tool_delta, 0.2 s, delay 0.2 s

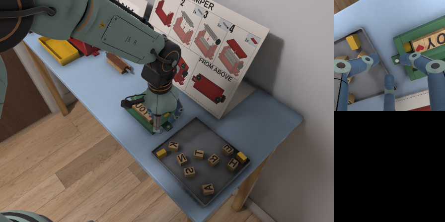R -31 619 448, -1 100 1, 20 -1 98, 37, tips 0 -26 146, 23 13 146, -23 13 146. Base. Camera 687, -2 79 62, 100 3 0

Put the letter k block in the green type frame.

R469474501501499414501t500500500i499500500m500499501 B500500500
